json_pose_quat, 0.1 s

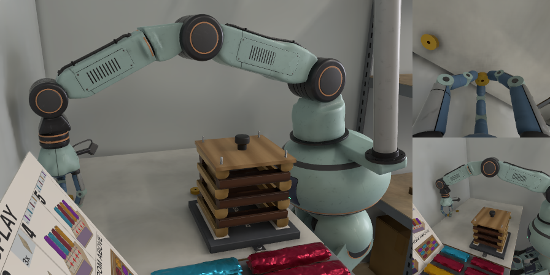R 647 94 45, -1 0 -100, -9 100 0, 22, tips 0 -16 145, 14 13 147, -19 10 148. Base. Camera 537 885 444, -26 -92 -31, -96 27 0
{"arm": {"position": [0.647, 0.094, 0.045], "rotation": [0.004, 0.047, -0.999, 0.002], "gripper": 0.022, "thumb": [0.000, -0.016, 0.145], "index": [0.014, 0.013, 0.147], "middle": [-0.019, 0.010, 0.148]}, "base": [0.000, 0.000, 0.000]}

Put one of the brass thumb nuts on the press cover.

{"arm": {"position": [0.610, 0.099, 0.079], "rotation": [0.003, 0.156, -0.988, 0.002], "gripper": 0.007, "thumb": [0.000, -0.009, 0.142], "index": [0.001, 0.004, 0.140], "middle": [-0.008, 0.007, 0.143]}}
